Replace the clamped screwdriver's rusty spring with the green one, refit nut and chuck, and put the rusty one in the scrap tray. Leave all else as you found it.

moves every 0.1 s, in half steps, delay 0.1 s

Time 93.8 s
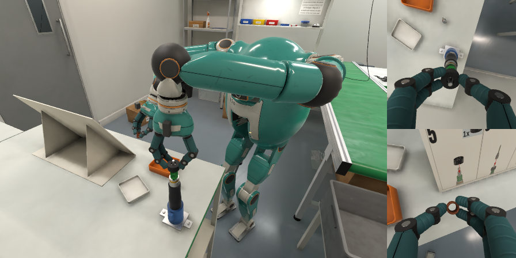C532 R441616421459584464425491566012t500485645i512514647m488514646e461553515 L488579336500600500596500472020t500519646i512483646m488479647e563530342

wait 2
L500500500500516500500
L500500500500536500500t500488496m500513495
L499500499500566500500
L499500499499592499500
L500500500499606499500
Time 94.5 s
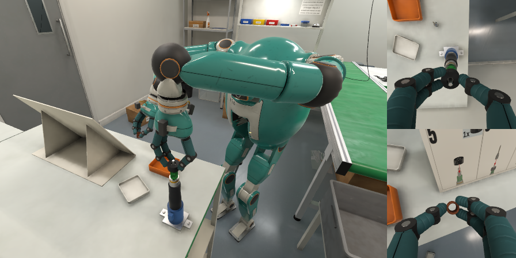C532 R441616420459584464425491566012t500485645i512514647m488514646e461553515 L488579336500600500580500440020t500519646i512484646m488480646e563530342

L500500500500608500500
L499500501500608500500
L500500503499610499500
L498502504499610499500
L498502504500608500500
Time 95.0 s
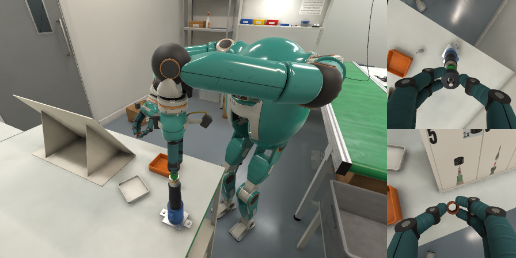C532 R441616420459584464425491566012t500485645i512514647m488514646e461553515 L488579335500600499483499402020t500520646i512484646m488480646e563531342

L498500504500608500500
L500500506500610497500
L500502506500610497500
L501502507500610500500i500504499m500511496
L501502507500610500500
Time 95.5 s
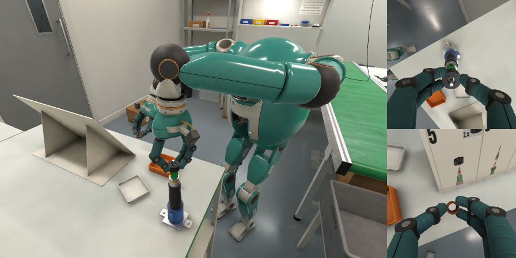C532 R441616420459584464425491566012t500485645i512514647m488514646e461553515 L488579335500600500412500453020t500520646i512485646m488481646e562531343

L502502506500610497500
L504502507500610497500
L504502507500610497500
L505502506500610497500
L505502506499608499500
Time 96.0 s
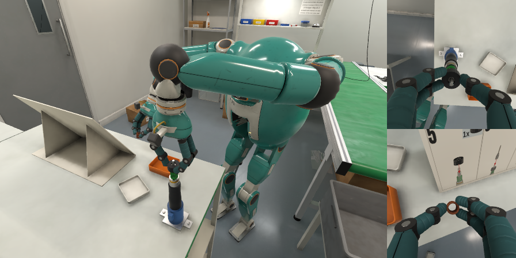C532 R441616420459584464425491566012t500485645i512514647m488514646e461553515 L487579335500600500413500550020t500520646i512485646m488481646e562531343

L505502506499608499500
L507502505500610497500
L508502503500610497500
L508502503500608497500
L508502501497608497500t500487495i500507498
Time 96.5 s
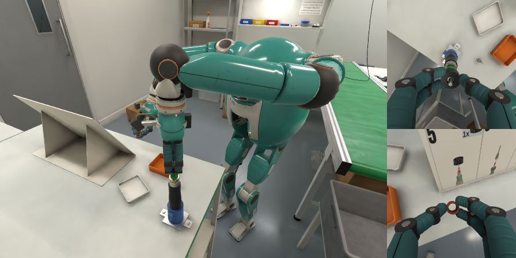C532 R441616420459584464425491566012t500485645i512514647m488514646e461553515 L487579336499600500496500600020t500519646i512483647m488480646e562531343

L507502499497610497500
L507502499499608499500
L506502498499608499500
L506502498499608499500
L504502496499600499500
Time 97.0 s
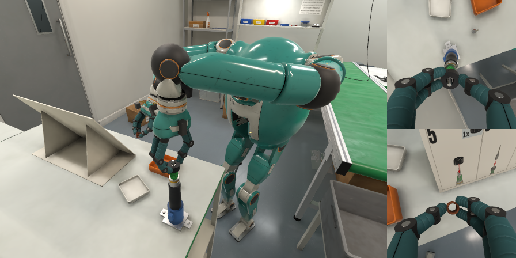C532 R441616421459584464425491566012t500485645i512514647m488514646e461553515 L488579336500600500583500556020t500518646i512483647m488479646e562532342

L504502496499564499500
hold
hold
hold
L502502496500494500500t500494498i500504499m500507498
L502502496500490500500t500501500i500501500m500501500
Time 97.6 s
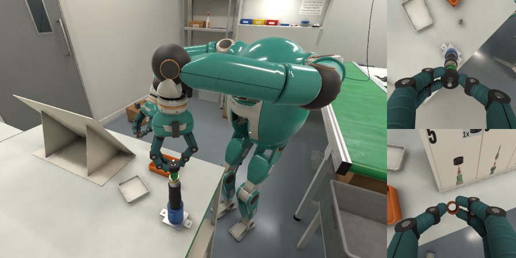C532 R441616421459584464425491566012t500485645i512514647m488514646e461553515 L488579336500600500598500521020t500518646i512483647m488479646e563532342

L502502496500478500500t500501500i500498500m500499500
L502502496499462499500t500503500i500497500m500497500
L503502497501432499500t500503500i500496500m500496500
L501500499500404500500t500507500i500492500m500494500
L501500499500392500500i500493499m500496500
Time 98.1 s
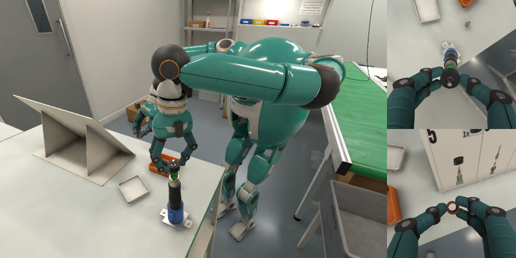C532 R441616421459584464425491566012t500485645i512514647m488514646e461553515 L488580336500600500587500549026t500521646i512480647m488476646e562532342

L500500500501392501500t500504500m500500501
L500500500501392501500i500499499m500502500
L500500500500392500500
L500500500500392500500
L499500501501390501500
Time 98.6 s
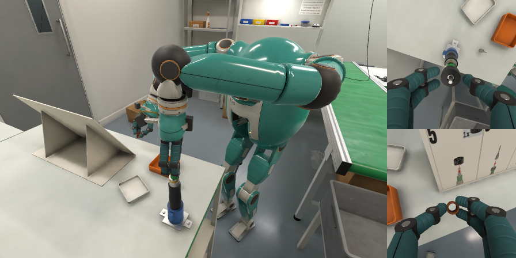C532 R441616420459584464425491566012t500485645i512514647m488514646e461553515 L488580336500600500505500600036t500527646i512474646m488474647e562531342

L500500500501390501500
L500500500500392500500
L500500500500392500500
L500500500501392501500
L500500500501390501500
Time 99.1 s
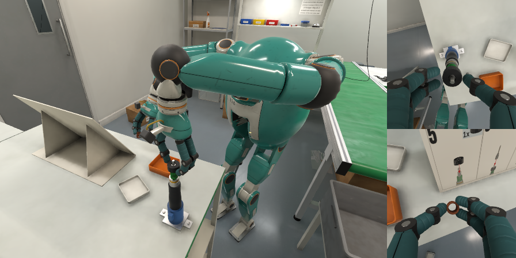C532 R441616421459584464425491566012t500485645i512514647m488514646e461553515 L488579336500600500413500549036t500527646i512474646m488474646e563531342

L500500500500390500500
L500500500500392500500
L500500500501392501500
L500500500501392501500
L500500500500392500500
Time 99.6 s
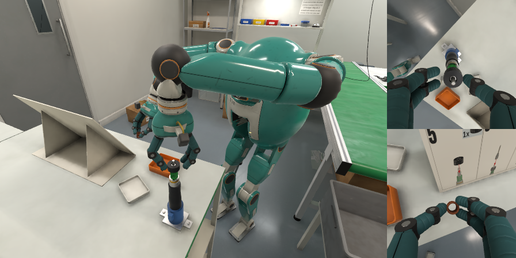C532 R441616421459584464425491566012t500485645i512514647m488514646e461553515 L488579336500600500408500461036t500527646i512474646m488474646e563531342

L500500500500390500500
L500500500501390501500
L500500500501392501500
L500502500503392500500
L500502500503392500500
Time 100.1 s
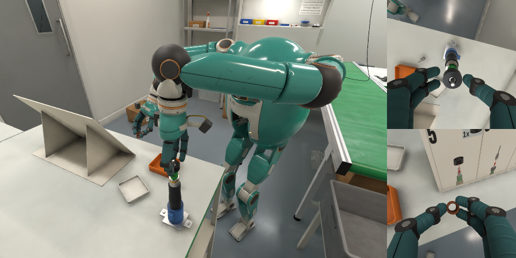C532 R441616421459584464425491566012t500485645i512514647m488514646e461553515 L488579336500600500484500401036t500527646i512474646m488474646e563531342

L500500500500392500500
L500500500500390500500
L500500500500390500500
L500500500501392501500
L500498500501400501500
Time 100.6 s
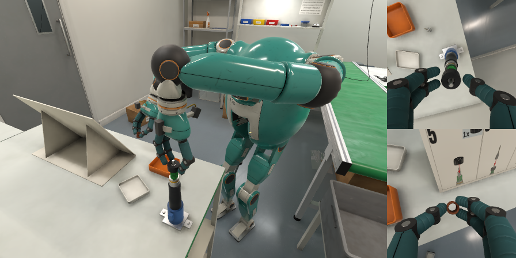C532 R441616420459584464425491566012t500485645i512514647m488514646e461553515 L488580336500600500575500434036t500527646i512474646m488474646e562531343

L500500500500436500500
Rt500505499i500497499m500494498 L500500500500476500500
hold
hold
L500500500500502500500t500495499i500503500m500504500
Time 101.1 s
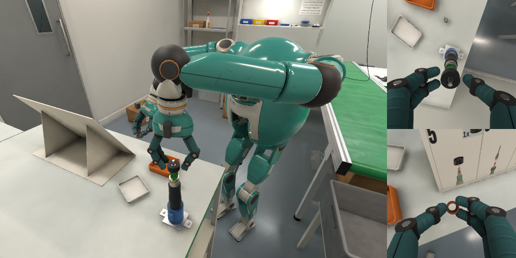C532 R441616420459584464425491566012t500485646i512514647m488514646e461553515 L488580336500600500597500477036t500527646i512474646m488474646e563531342

Rt500504499i500498500m500497499 L500500500500504500500t500494499i500504500m500505500
L500500500500506500500t500494500
L500500500500506500500t500495500i500504500m500505500
Rt500504498i500497499 L500500500500506500500t500496500i500504500m500505500
L500500500500510500500t500501500m500501500
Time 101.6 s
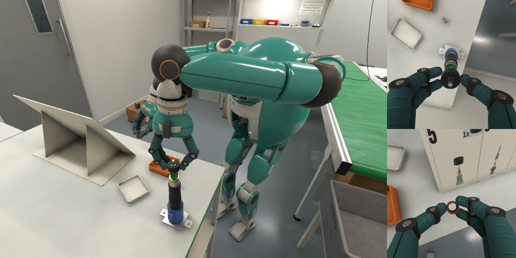C532 R441616420459584464425491566013t500484646i512515647m488514646e461553515 L488580336500600500596500474026t500521646i512478646m488479647e563531342

L500500500500520500500i500504501m500499500
L500500500500532500500i500504501
L501500501499562499500i500504500
L501500501499592499500i500506500
L500502500499606499500t500498499i500502499m500502499
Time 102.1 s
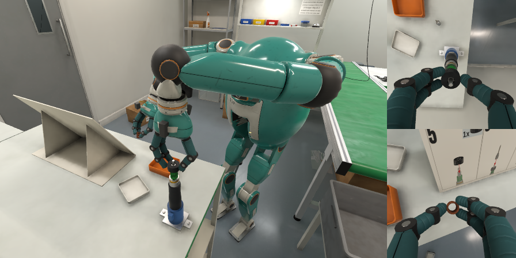C532 R441616420459584464425491566012t500484646i512515647m488514646e461553515 L488580336500600500585500447025t500522646i512482647m488478647e563531342

L500502500500608500500t500493498i500505498m500506498
L499500499500608500500t500488496i500508496m500509497
L500500500500608500500t500487496i500508497m500509498
L499500501499610499500t500492498i500504499m500506499
L499500501499610499500t500490497i500504499m500506498
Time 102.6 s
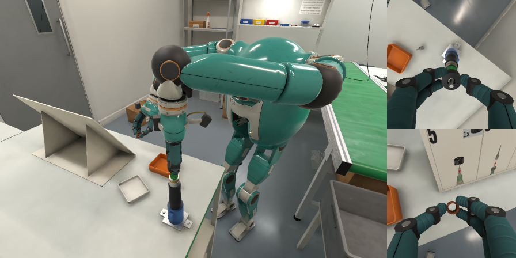C532 R441616420459584464425491566012t500484646i512515647m488514646e461553515 L488580336500600500502500400021t500521645i512486646m488480646e563531342

L498500504499608499500i500505499m500507498
L498500504500608500500t500487496i500506498m500508498
L498500504500610500500
L500500506500610500500t500487495
L500500506499608499500
